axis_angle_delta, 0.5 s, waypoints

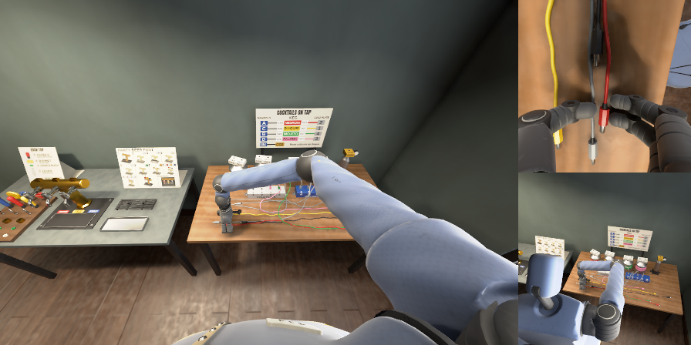R 685 132 4, 1 -1 -100, -100 7 -1, 18, tips 0 -23 156, 15 17 160, -15 17 160. Base. Camera 140 -9 972, 71 -5 -70, -8 -100 0

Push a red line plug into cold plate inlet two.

position: -0.2 -0.1 -0.4; rotation: 0.73 0.68 0.04 0.6; gripper: 1.2; thumb: 0.0 -0.3 0.3; index: 0.0 -0.9 0.0; middle: 0.0 -0.9 0.0
base: 0.0 0.0 0.0
